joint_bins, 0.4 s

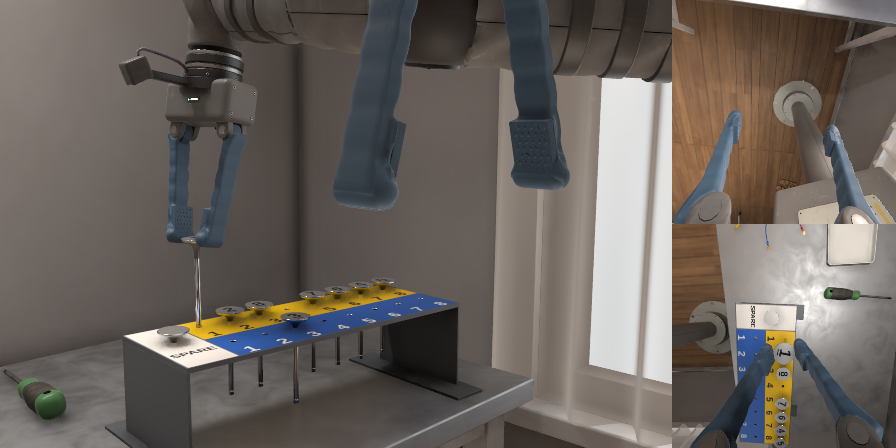R joints 94 -21 86 60 56 125 27, 684 -276 217, 6 18 -98, 95 -31 0, 31. L joints 113 26 -85 122 -100 112 -148, 338 43 308, 0 0 -100, -48 -88 0, 124. Camera 270 425 336, 34 -93 -14, -94 -34 0

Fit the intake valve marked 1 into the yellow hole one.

126 127 128 130 130 126 128 2 128 128 128 128 128 128 128 255
